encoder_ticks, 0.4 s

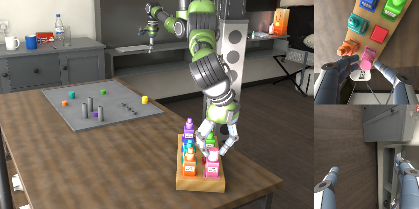R joints 66 -17 125 0 -109 0, 225 -539 156, 26 -58 -77, 31 -71 63, 126, tips 0 -75 146, 12 74 147, -12 74 147. L joints 79 38 50 -30 -97 -73, 159 806 113, 15 2 -99, -98 -12 -15, 35, tips 0 26 146, 12 -25 146, -12 -25 147. Torso joints 711. Base. Camera 430 1627 574, -12 -92 -36, -99 12 2
2797,1854,3470,2050,813,2050,126,0,-75,146,12,74,147,-12,74,147,2948,2477,2612,1708,946,1217,35,0,26,146,12,-25,146,-12,-25,147,711,0,0,2048

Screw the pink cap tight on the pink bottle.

2797,1854,3469,2050,812,2050,126,0,-75,146,12,74,147,-12,74,147,2974,2561,2461,1943,777,1842,34,0,26,146,12,-25,146,-12,-25,147,711,0,0,2048
